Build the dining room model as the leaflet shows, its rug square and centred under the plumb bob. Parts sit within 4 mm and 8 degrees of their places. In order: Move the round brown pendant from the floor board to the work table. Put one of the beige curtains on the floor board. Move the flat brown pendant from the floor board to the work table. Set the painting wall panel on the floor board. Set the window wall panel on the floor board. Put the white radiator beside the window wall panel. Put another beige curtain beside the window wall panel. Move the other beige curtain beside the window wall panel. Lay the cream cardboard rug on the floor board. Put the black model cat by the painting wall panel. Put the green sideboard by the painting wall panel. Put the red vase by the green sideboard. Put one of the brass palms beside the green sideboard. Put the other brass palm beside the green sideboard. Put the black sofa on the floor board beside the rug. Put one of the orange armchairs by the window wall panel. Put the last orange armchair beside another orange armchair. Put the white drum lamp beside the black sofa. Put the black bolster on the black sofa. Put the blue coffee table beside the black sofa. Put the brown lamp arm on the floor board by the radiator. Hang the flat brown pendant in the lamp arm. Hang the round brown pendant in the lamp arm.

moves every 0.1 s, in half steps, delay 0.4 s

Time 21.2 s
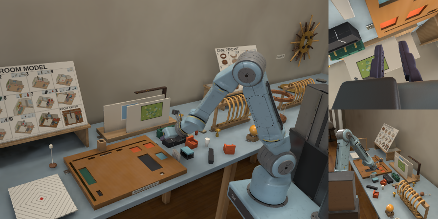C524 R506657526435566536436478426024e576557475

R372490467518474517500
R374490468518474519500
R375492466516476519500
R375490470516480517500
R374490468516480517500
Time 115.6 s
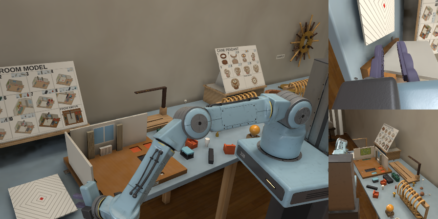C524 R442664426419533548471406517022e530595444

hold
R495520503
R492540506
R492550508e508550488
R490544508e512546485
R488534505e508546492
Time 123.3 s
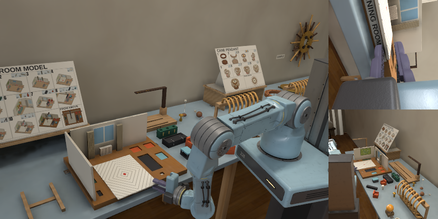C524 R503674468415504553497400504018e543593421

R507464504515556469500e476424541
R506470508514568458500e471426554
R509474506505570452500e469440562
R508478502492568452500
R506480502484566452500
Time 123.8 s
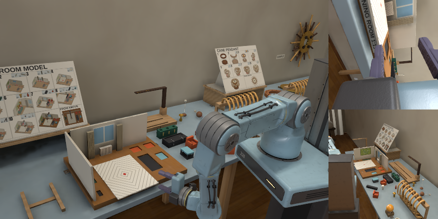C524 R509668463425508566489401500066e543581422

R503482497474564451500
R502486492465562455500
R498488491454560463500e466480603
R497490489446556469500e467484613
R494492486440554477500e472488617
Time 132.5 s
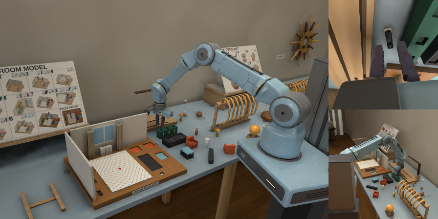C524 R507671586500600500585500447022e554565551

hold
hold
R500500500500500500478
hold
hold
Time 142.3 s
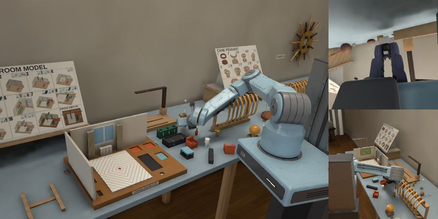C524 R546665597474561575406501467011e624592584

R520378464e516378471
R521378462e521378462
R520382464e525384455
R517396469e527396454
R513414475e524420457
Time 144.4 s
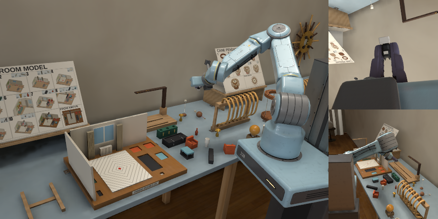C524 R553609580474561575406501467011e633541570

R474518495500498500500e465502501
R473516493e463500500
R471516492501498502500e459498499
R469518492501498502500e455498496
R465518490e452496495
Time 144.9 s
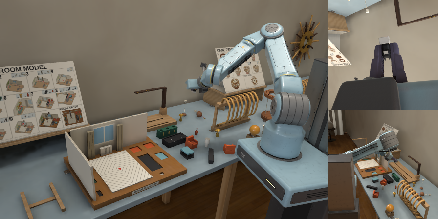C524 R547613578472561575406500465011e625541570

R463516490499498502500e450494493
R464516488e449490488
R462516488499498502500e447490483
R460514487e443488480
R458510486502498501500e442484476
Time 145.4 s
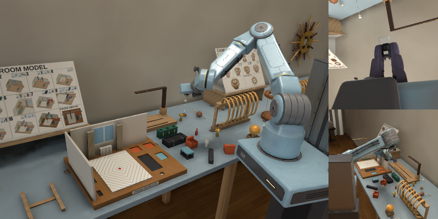C524 R538618576470560574407499464011e613540569

R458506486501498502500e443482472
R456504486e444480468
R454500485e444478462
R453498483e444476456
R453494481501500502500e445474452
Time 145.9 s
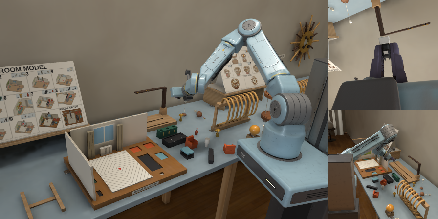C524 R527621573468559574407498462011e597537563

R454490479e447474450
R454488477e452474448
R453488475499500502500e453476446
R455488473e455478444
R458490472501500502500e456480442
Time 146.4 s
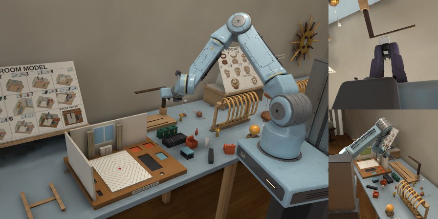C524 R514620568468558575407497462011e582530551

R463494469e458486443
R466498466e460488443
R466502464499500502500e460492443
R471506463e460494443
R473510463501500502500e460498441
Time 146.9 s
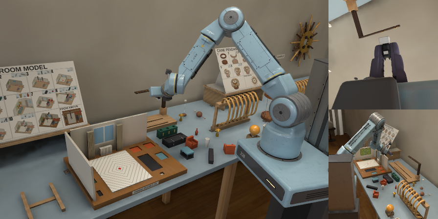C524 R503617561467557575407495462011e570525536

R473510462e462500442
R476512460e464502441
R478512459e465502439
R478514459499498502500e467504439
R478512459e471506438
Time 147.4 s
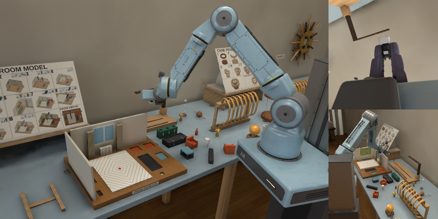C524 R494619550466556575408494462011e559524521

R480510459e474506437
R479508457502500501500e474506435
R479508457501500502500e476508435
R479508457501498502500e483508435
R479506457e485508434
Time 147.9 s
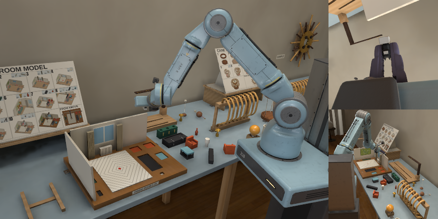C524 R489622539464556575408493462011e551525504

R479504455e487508434
R479502455499498502500e491508435
R479500455e493508436
R479500455502498501500e495510436
R479500455502496501500e496510439
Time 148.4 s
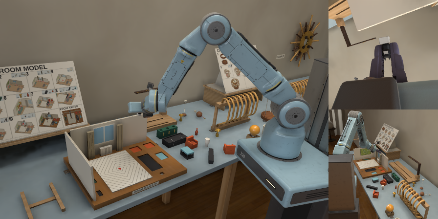C524 R483624527463555575408492461011e546527486

R480498453e500510438
R480496451499496502500e502510438
R480496451499496502500e504510441
R480494451499496502500e505512443
R480492451500496500500e508512446
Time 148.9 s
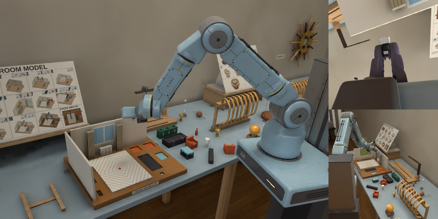C524 R477624515460554574410491458011e544530469

R481490449502496501500e510512449
R481490449501494502500e510510449
R483490450499494502500e511510453
R483488450500494500500e512508456
R483488450500494500500e514508458
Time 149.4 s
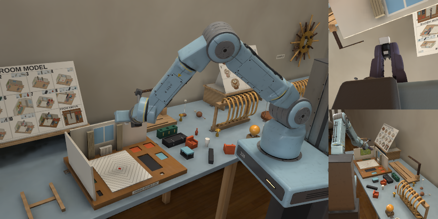C524 R472622502457553573411490455011e546533454

R483486450499494502500e515508461
R485486450501494502500e514508464
R487486451502494501500e515506469
R488486453500494500500e514504471
R489486458499494502500e513502475
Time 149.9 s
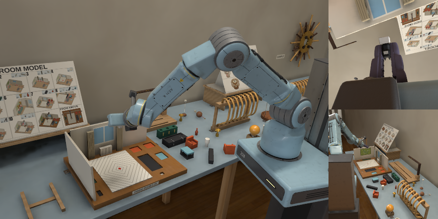C524 R467618489452553570414489450011e550535442

R490486460499494502500e512502478
R493488465500496500500e511502482
R494490469500496500500e511502484
R494490476500496500500e508500488
R495492482
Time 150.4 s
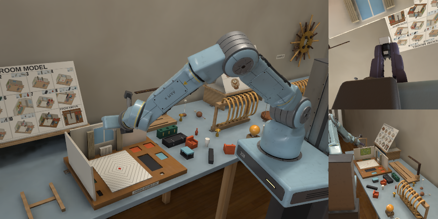C524 R464614476447552567418488445011e553536435

R497496487500498500500
R500500492
hold
hold
R494534484
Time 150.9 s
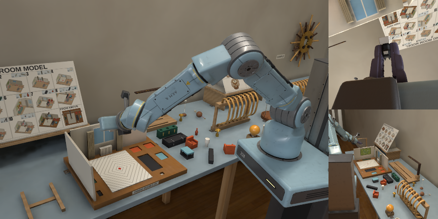C524 R463612470446552566419488443011e555536432

R489572466
R485602450
R486614446
R485622448
R486624453502498501500
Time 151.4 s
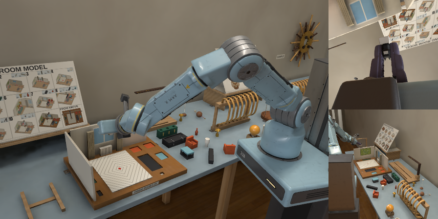C524 R461620466446552566419488443011e553542429

R490620470
R492612485
R488592499
R484566504
R489536503
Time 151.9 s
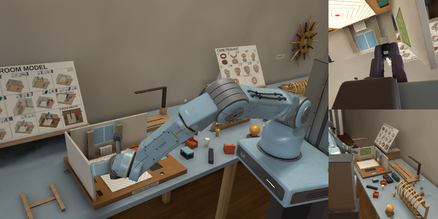C524 R457655454445551566419489442011e546570421

R496512501
hold
hold
R500500500
hold
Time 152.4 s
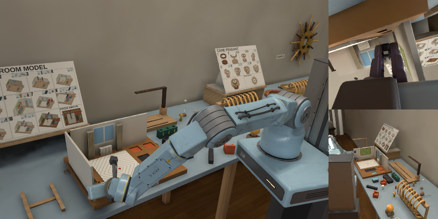C524 R455667454445551566419489442011e542585422

R500502500
R500508500499500498500
R500510500
R500510500499500498500
R502508499
R506506500
R504506499501500490500
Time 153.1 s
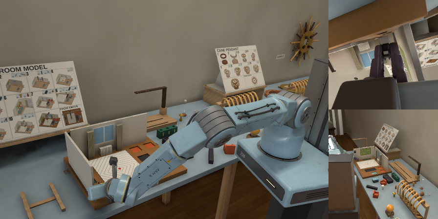C524 R455668454446552566419489442011e542585423

R500506500497500472500
R496506501496500470500
R498506501498500485500
R498506499
hold
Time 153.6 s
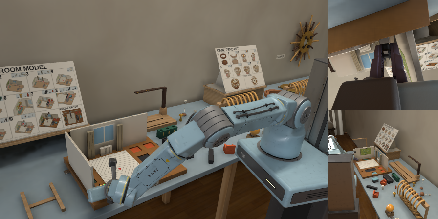C524 R455670454451558565418497442011e539584427

hold
R502502501
R502502501500500500510
R502502501500500500503
hold
hold
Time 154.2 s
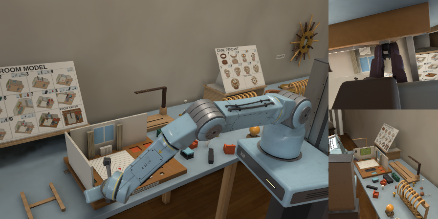C524 R455671454455562565418502442011e537584430

hold
hold
hold
R510486486
R519470474
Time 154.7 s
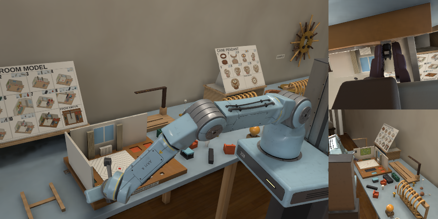C524 R455671454455561565418502442014e537584430

R527458478
R529458493501498498500
R522456504505488489500
R517460507512474478500
R517474515519460468500
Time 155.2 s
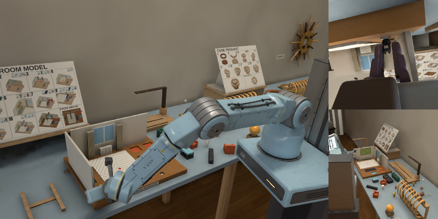C524 R459666450455562565419501442014e540578427

R523488521526450459500
R524494525531442455500
R524498525533440455500
R523500523535438456500
R523498521537436456500
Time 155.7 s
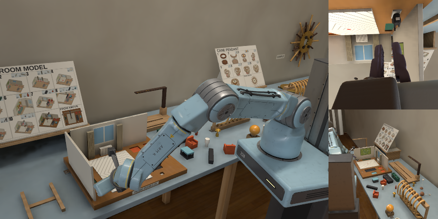C524 R464658453452563561436523426014e542563429

R521498522536436458500
R519500520536436460500
R519500520538434461500
R521498520540434461500
R521498520541434464500
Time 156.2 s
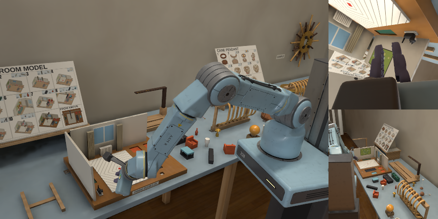C524 R471657460446566552509566425014e543554434

R520498518542434466500
R520500518542432468500
R519500520541432470500
R519498522543434472500
R521498520547432473500
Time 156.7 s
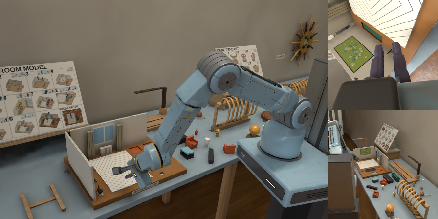C524 R476657464441569543563572471014e543549438

R523498521546432475500
R523498523546434477500
R524498525548432478500
R529500524547432480500
R530500527544438483500
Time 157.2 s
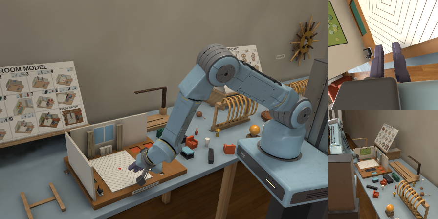C524 R482656470436570531574545550014e543545443

R528498528539446488500
R518498517523468492500
hold
hold
hold
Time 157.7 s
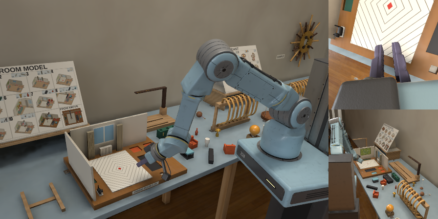C524 R489656476433570522537506593014e543543446

B500500499
B500500493
B500500482
B500500469
B500500457
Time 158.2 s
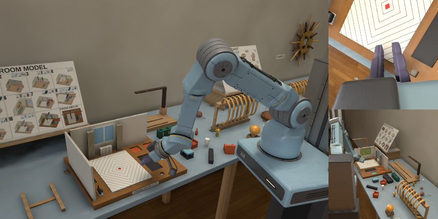C524 R491656478432571521529499596014e543543446

B500500446
B500500437
B500500430
B500500427
B500500424
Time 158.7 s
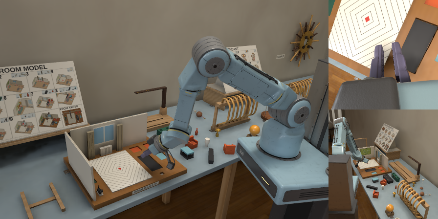C524 R491656497436571530541499591014e538543458

B500500425
B500500428
B500500431
B500500440
B500500448
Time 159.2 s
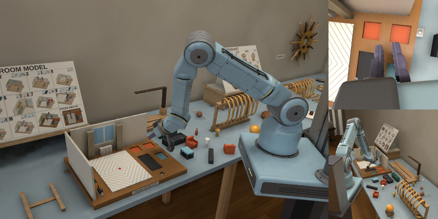C524 R501656541447571547567499575014e534543487

B500500458
B500500470
B500500485
hold
hold
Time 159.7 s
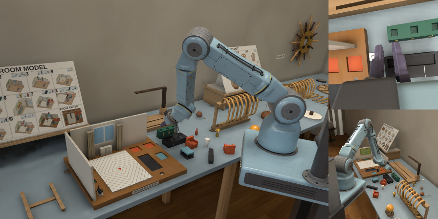C524 R514656567458571557580499560014e537543509

R493526502500500500540 B500500500
R489548503500498500540
R489540501500498500540
R498512499502500501540
R500500500502500501534
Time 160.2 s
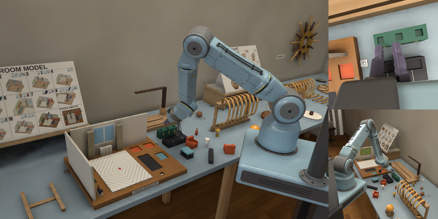C524 R515660569459571557581499559019e537545512

R499500502500500500500
hold
hold
hold
R491514510
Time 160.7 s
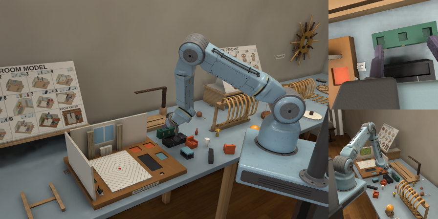C524 R514663570458570558581499559072e534550513

R484526521
R484528521
R490518514
R496508507
hold
R502500501
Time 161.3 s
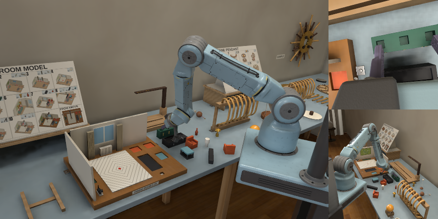C524 R512666573458570558581499559072e533554516

R500500500500500500460
R500500500500500500460
R500500500500500500460
R500500500500500500490
R500500500500500500490
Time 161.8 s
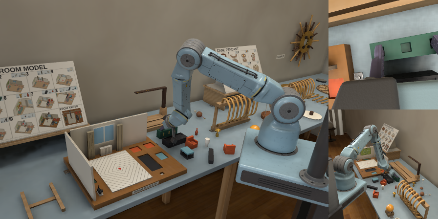C524 R511668574458570558581499559071e533555517

R500500500500500500490
hold
hold
hold
hold
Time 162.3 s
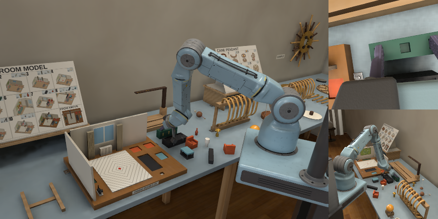C524 R511668574458570558581499559068e533555517

R500474500500498500500
R501450498
R499440489499494498500
R495448474497490495500
R492464454498486493500
R489482433498484493500
R486494407494476490500
R484500386493468488500
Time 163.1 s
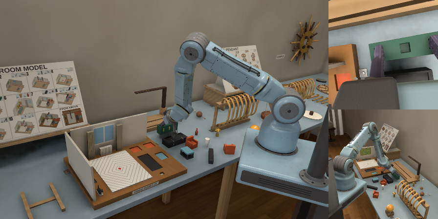C524 R511658572457571556579499562068e537544514

R482500375493462488500
R481502372493458488500
R477502373493456488500
R472502376494454490500
R459500377494450492500
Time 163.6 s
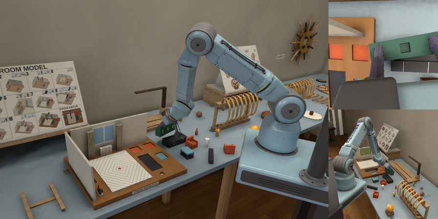C524 R507655545452578540560495580068e539537502

R447500382493448494500
R434500393493450496500
R422500398492448498500e492512506
R411500409493450502500e486522521
R404498420495452505500e481532547
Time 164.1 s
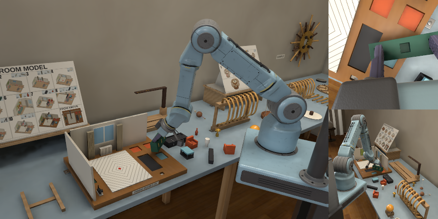C524 R499655515448584516524496597068e541534493

R397498430494454507500
R393498436494456507500
R394498440494462509500
R395496444495468509500
R402496448495474509500
